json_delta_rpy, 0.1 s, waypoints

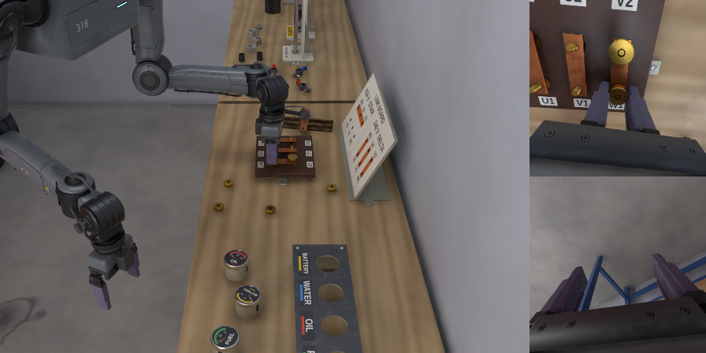R 250 -290 833, 0 0 -100, 0 100 0, 94. L 358 282 855, 0 0 -100, 31 -95 0, 27. Base. Camera 927 -953 1775, -35 73 -59, 90 43 -1

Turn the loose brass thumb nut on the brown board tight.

{"right": {"position": {"x": 0.1, "y": 0.2, "z": -0.3}}, "left": {"position": {"x": -0.4, "y": 0.2, "z": 0.8}, "rotation": {"roll": 0.0, "pitch": 0.0, "yaw": -0.1}, "grip": 0.37}}
